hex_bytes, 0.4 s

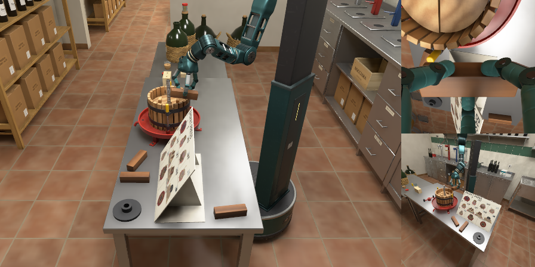R -60 697 1366, -15 98 -11, 91 10 -39, 42, tips 0 -27 151, 23 13 151, -29 17 153. Base. Camera 982, 1 57 82, 100 -2 0

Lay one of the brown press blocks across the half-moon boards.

8493F18546A99A693FD12800800800800800800800800800800800800
